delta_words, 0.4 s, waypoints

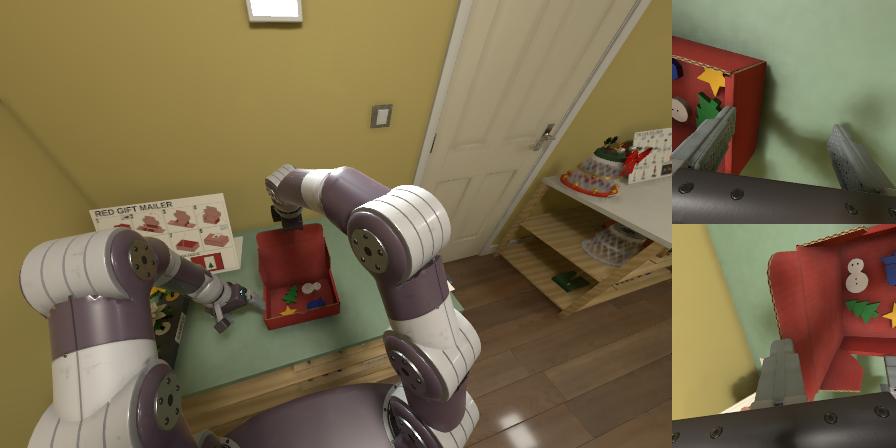R -125 432 491, -11 88 45, 21 47 -86, 0. L -275 653 342, 25 95 17, -93 29 -24, 94. Base. Camera 721, 0 66 75, 100 0 0

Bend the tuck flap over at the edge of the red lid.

R right 6 down 14 near 23 tipnear 1 L right 1 down 8 near 2 tipnear 1 tipleft 2 close 1 B500500500
